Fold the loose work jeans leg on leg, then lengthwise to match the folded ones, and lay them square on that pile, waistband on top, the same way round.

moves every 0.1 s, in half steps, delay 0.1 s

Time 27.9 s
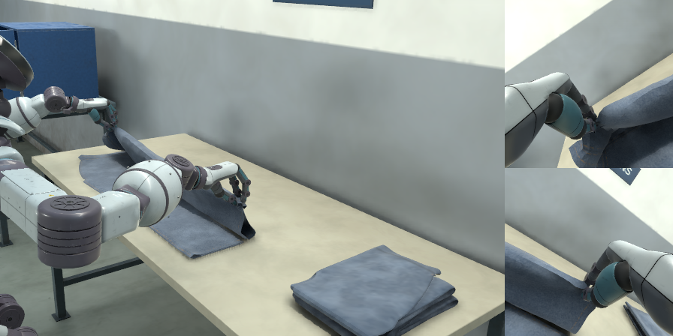C519 R487655622545583533567444549000t522545654i530565656m506563654e412615481 L352647801549583527428556459000t521454654i531437655m506438654e207661747

R460536466503500495500 L466534475504502493500
R457536467503500495500 L468536476504502493500
R457536467503500495500e453514469 L468540476503502495500
R457536467505500496500e452516468 L468542476503502495500
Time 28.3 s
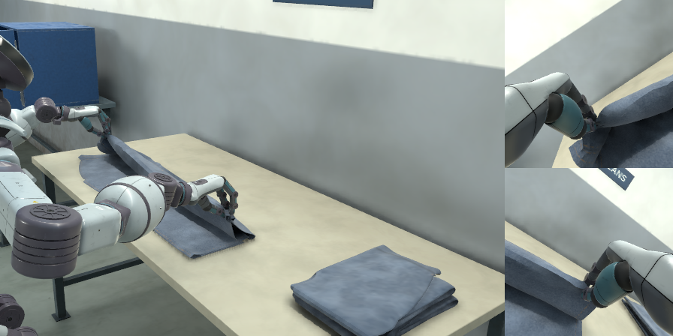C519 R479662615549580535564440547000t522545654i530565656m506563654e403617474 L346654797553580528430560462000t521454654i531437655m506438654e202673736

R455536466506500494500e450516470 L468546476503502495500
R455534466504500493500e449512471 L469546477503502495500
R457534467503500495500e453510474 L470546480503502495500
R459530471e454510475 L472546481503502495500
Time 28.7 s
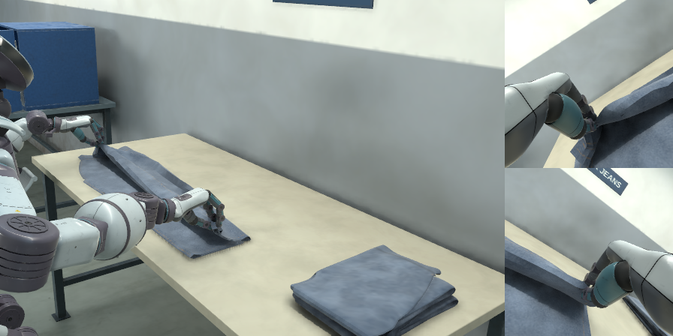C519 R470669609552577538562436545000t522545654i530565656m506563654e393620468 L340663792557577530432564465000t521454654i531437655m506438654e197682724

R461532472501500498500 L476546482501502496500
R467526474502500497500 L481540485499502497500
R472522477 L484536487501502498500
R479518481 L488528490501502498500
